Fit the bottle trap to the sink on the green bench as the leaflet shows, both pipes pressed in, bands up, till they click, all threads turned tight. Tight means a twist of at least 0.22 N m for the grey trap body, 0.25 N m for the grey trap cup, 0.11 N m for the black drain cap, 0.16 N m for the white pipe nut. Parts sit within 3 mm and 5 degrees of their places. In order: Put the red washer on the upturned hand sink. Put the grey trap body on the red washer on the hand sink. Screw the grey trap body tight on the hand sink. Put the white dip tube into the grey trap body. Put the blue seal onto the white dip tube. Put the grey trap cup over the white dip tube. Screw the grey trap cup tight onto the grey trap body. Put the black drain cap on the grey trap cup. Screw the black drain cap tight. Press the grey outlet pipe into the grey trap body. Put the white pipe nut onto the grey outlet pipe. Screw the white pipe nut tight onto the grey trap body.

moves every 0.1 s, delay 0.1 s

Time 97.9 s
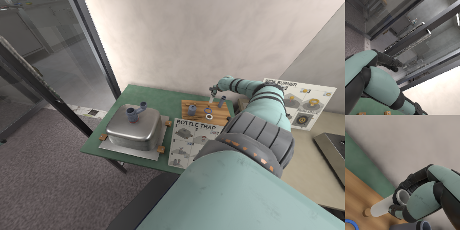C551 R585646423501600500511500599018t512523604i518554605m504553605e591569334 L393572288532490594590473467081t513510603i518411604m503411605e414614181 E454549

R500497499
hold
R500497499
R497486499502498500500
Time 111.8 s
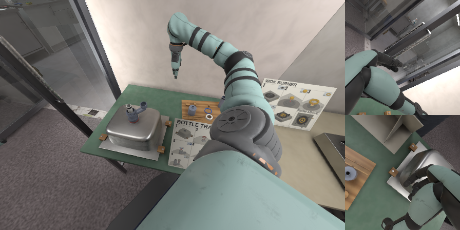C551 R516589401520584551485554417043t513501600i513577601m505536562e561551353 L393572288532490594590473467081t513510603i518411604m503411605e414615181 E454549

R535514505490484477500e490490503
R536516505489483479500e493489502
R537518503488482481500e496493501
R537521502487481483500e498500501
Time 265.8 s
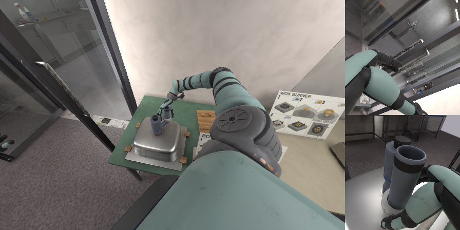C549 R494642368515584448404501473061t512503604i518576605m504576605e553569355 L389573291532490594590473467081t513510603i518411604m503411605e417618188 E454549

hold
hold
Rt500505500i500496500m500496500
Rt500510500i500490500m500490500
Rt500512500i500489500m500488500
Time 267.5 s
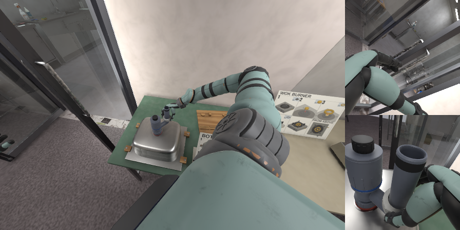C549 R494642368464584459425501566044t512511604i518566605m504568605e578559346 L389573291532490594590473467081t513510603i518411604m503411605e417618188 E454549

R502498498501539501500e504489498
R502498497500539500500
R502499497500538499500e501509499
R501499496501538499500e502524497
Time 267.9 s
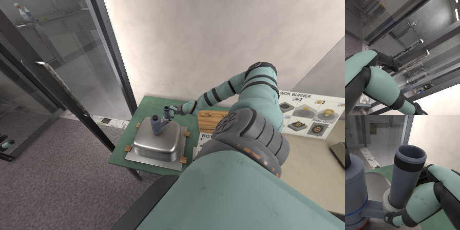C549 R495642368447583486475501597044t512511604i518567605m504568605e579558345 L389573291532490594590473467081t513510603i518411604m503411605e417618188 E454549

R501498496501538500500e502539493
R501498496501538500500e500554488
R500499496501538500500e495571480
R498498496501538500500e487591463
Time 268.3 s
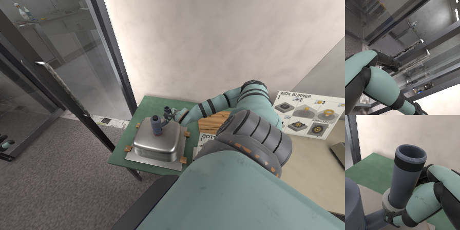C549 R495642367448584517532501595044t512511604i519567605m504569605e579580340 L389573291532490594590473467081t513510603i518411604m503411605e417618188 E454549

R498498496501539500500e472606440
R500498497501539500500t504519497m500492498e450602424
R500498497501540500500
R500498497501541499500
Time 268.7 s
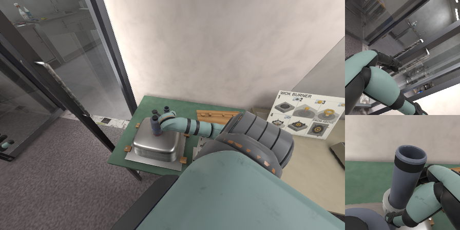C549 R495642368465583542579502562044t512510604i518566605m504568605e560620312 L389573291532490594590473467081t513510603i518411604m503411605e417618188 E454549

R499498497501540499500t504521497i499488498m500494499
R499499496500535499500
R500499495500520499500
R501499496
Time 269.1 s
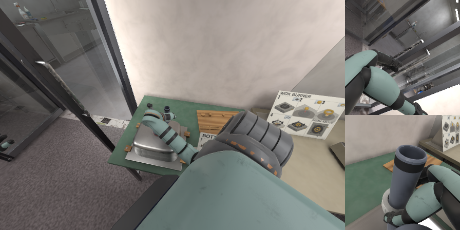C549 R495642367488584553598501520044t514511605i518567605m504568605e530628293 L389573291531490594590473467081t513510603i518411604m503411605e418618188 E454549

hold
hold
Rt500514498i499492499m500496499
Rt500503500i500498500m500499500
Rt500499500i500501500m500501500
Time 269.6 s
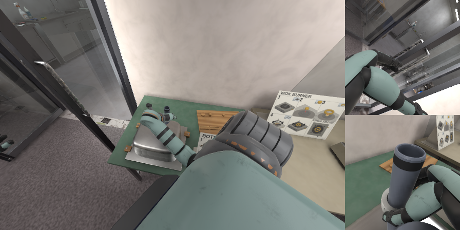C549 R495642367489584554598501519045t515510605i518567605m504568605e530628292 L389573291532490594590473467081t513510603i518411604m503411605e417618188 E454549

Rt500499500i500502500m500502500
Rt500499500i500502500m500503500
Rt500499500i500502500m500503500
Rt499494500i500506500m500506500
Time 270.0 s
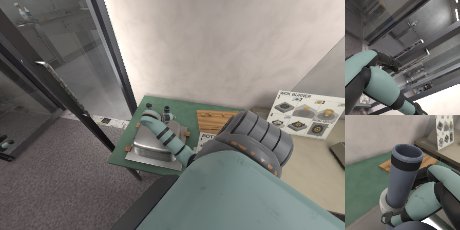C549 R495642367489584554598501519050t515507605i519570605m504571605e529628292 L389573291532490594590473467081t513510603i518411604m503411605e417618189 E454549

Rt498493499i499506500
Rt498495500i499505500
Rt499499500
R501499500500495500500e504501497
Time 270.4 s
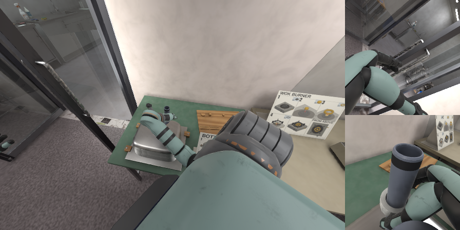C549 R495642367489584554598501519062t513501605i518576606m504576605e529628292 L389573291532490594590473467081t513510603i518411604m503411605e417618189 E454549

R502499501500481500500e528503499
R504499501500468500500
R504498501501462500500e573493523
R504498502500460500500e578481533
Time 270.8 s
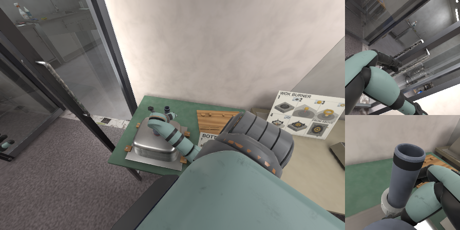C549 R495642368469583546583499556061t513502605i518576605m504576605e549628297 L389573291532490594590473467081t513510603i518411604m503411605e417618189 E454549

R503499501499460500500e575470536
R502499501499460501500
R501499501499461501500e562450538
R500498501500461500500
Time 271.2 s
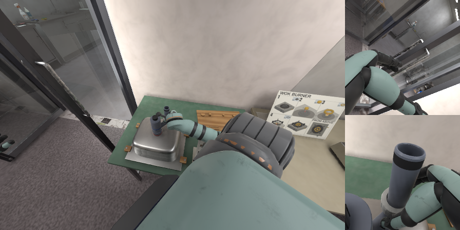C549 R495642368450584521538500593061t513502605i518576605m504576605e578612312 L389573291532490594590473467081t513510603i518411604m503411605e417618188 E454549

R501498501499460500500
R501498502499460501500
R500498502499460501500e515433539
R499497502499463501500
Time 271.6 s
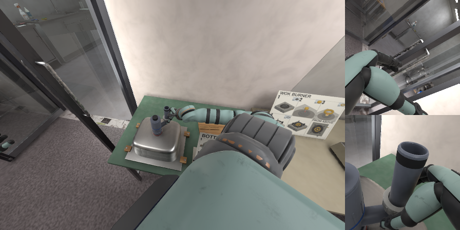C549 R494642367447584489479500598061t513502605i518576605m504576605e590586328 L389573291532490594590473467081t513510603i518411604m503411605e416618189 E454549

R500496502499473501500
R500496502500481501500
R500497500500483500500
R499498499500484500500
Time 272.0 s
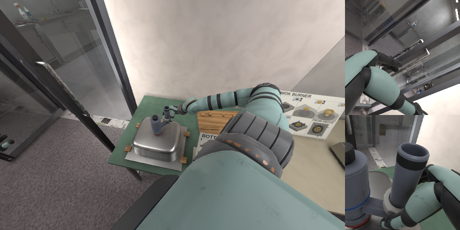C549 R494642367454584471447500585061t513502605i518576605m504576605e586567339 L389573291531490594590473467081t513510603i518411604m503411605e417618188 E454549

R499498500500485500500
R501497501500487500500
R502496502500488500500
R501497500500488500500e476479514
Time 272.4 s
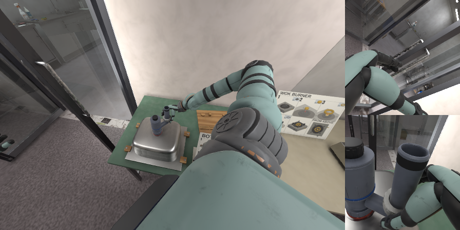C549 R494642368460584463431499572061t513502605i518576605m504576605e573552349 L389573291531490594590473467081t513510603i518411604m503411605e417618188 E454549

R501498498500488499500
R501499498500487499500
R500499499500485499500
R498499499500475499500
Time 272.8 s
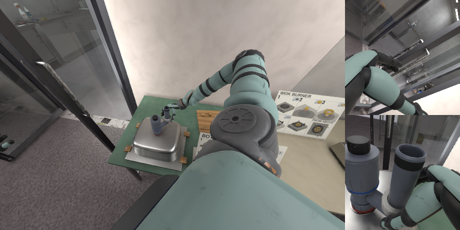C549 R494642368469584455418499557061t513502605i518576605m504576605e565548353 L389573291531490594590473467081t513510603i518411604m503411605e417618188 E454549

R497499499500466499500
R497499500500462499500
R497498499500461499500
R497498498500461499500
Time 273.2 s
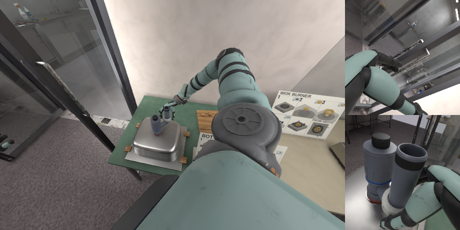C549 R495642368497584446400500505061t513502605i518576605m504576605e549550357 L389573291531490594590473467081t513510603i518411604m503411605e417618188 E454549

R497498498500465500500
R497498498500479500500
hold
hold
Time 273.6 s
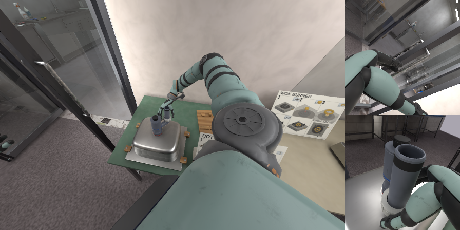C549 R495642368515584448404500472061t513502605i518576605m504576605e539554358 L389573291532490594590473467081t513510603i518411604m503411605e417618188 E454549

hold
hold
hold
R500499498e505505500
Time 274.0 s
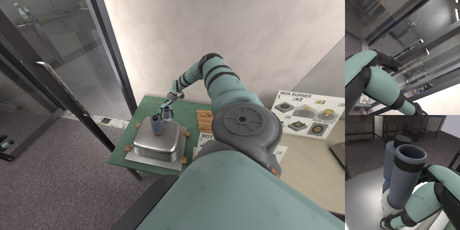C549 R494642368515584448404500472061t513502605i518576605m504576605e539554358 L389573291532490594590473467081t513510603i518411604m503411605e417618188 E454549

Re513510499
Re516513498
Re515515498
Re515516497
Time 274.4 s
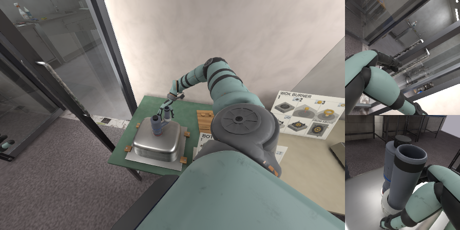C549 R494642368515584448404500472061t513502605i518576605m504576605e545559357 L389573291532490594590473467081t513510603i518411604m503411605e417618188 E454549

Re513517497
Re512515496
Re510516496
Re510519495
